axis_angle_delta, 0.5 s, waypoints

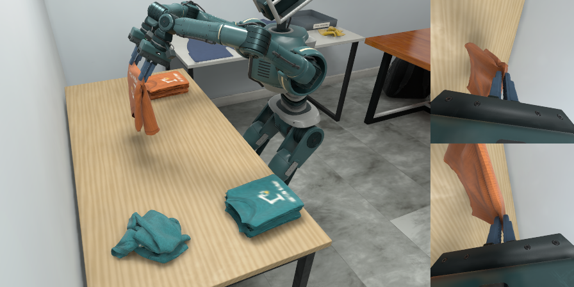R 626 -88 1123, 54 -1 -84, 84 0 54, 6. L 623 69 1123, 54 -1 -84, 84 -1 54, 6. Base. Camera 808 1199 1619, -31 -76 -57, -93 38 0

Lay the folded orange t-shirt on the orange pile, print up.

right position: 0.0 0.0 0.0; rotation: -0.82 -0.26 0.52 0.2; gripper: 0.0
left position: 0.0 0.0 0.0; rotation: -0.21 -0.24 0.95 0.2; gripper: 0.1
base: -2.3 -8.0 0.6
